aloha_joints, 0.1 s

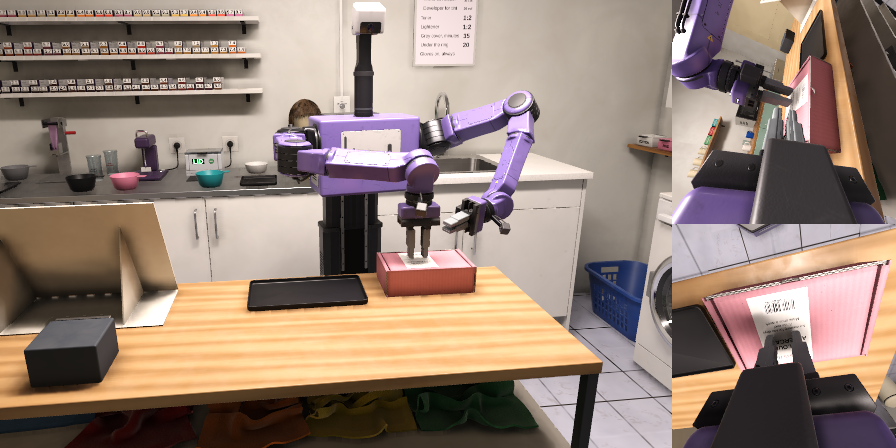R joints 91 14 88 70 -55 -107 -81, 572 -29 950, 1 0 -100, 17 99 0, 24. L joints 125 45 18 118 -116 51 -81, 493 96 983, 39 -91 -12, -22 3 -97, 8. Torso joints 747. Base. Camera 1700 -537 1384, -93 25 -28, 26 97 -1
[2.187, 0.789, 0.319, 2.051, -2.029, 0.893, -1.407, 0.09, 1.584, 0.247, 1.537, 1.218, -0.956, -1.872, -1.409, 0.25, 0.747, 0.000, 0.000, 0.000]

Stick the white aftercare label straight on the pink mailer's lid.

[2.330, 0.809, 0.199, 2.016, -2.178, 0.962, -1.249, 0.10, 1.583, 0.269, 1.529, 1.282, -0.954, -1.867, -1.369, 0.25, 0.747, 0.000, 0.000, 0.000]
